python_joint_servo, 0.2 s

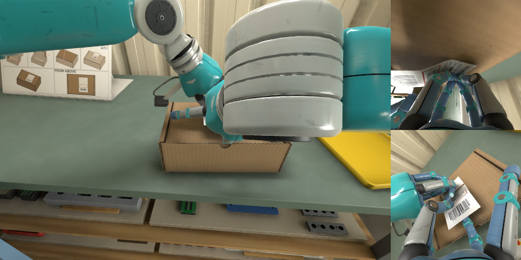R joints 53 22 -75 115 3 -98 -92, 442 -36 116, 78 3 -62, -62 -3 -79, 18, tips 0 -14 123, 95 0 109, 0 17 123, -91 0 113. L joints 61 23 -63 81 65 -55 -48, 515 -38 95, 23 -53 -81, 43 81 -40, 3, tips 0 7 123, 8 0 123, 0 -9 123, -9 0 123. Torso joints 536. Base. Head 3 37. Camera 162 4 294, 79 4 -61, 5 -100 0
right.servo_j([0.922, 0.381, -1.316, 2.001, 0.059, -1.710, -1.599])
right.gripper.move(0.018)
right.move_thumb(0.000, -0.014, 0.123)
right.move_index(0.095, 0.000, 0.109)
right.move_middle(0.000, 0.017, 0.123)
right.move_ring(-0.091, 0.000, 0.113)
left.servo_j([1.064, 0.396, -1.098, 1.413, 1.132, -0.959, -0.839])
left.gripper.move(0.003)
left.move_thumb(0.000, 0.007, 0.123)
left.move_index(0.008, 0.000, 0.123)
left.move_middle(0.000, -0.009, 0.123)
left.move_ring(-0.009, 0.000, 0.123)
torso.move(0.536)
base.move(0.000, 0.000, 0.000)
head.move(0.047, 0.651)

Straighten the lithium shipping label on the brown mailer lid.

right.servo_j([0.934, 0.382, -1.231, 1.979, 0.235, -1.710, -1.657])
right.gripper.move(0.017)
right.move_thumb(0.000, -0.013, 0.123)
right.move_index(0.096, 0.000, 0.108)
right.move_middle(0.000, 0.016, 0.123)
right.move_ring(-0.094, 0.000, 0.111)
left.servo_j([1.060, 0.391, -1.103, 1.401, 1.135, -0.958, -0.846])
left.gripper.move(0.008)
left.move_thumb(0.000, 0.012, 0.125)
left.move_index(0.009, 0.000, 0.123)
left.move_middle(0.000, -0.008, 0.123)
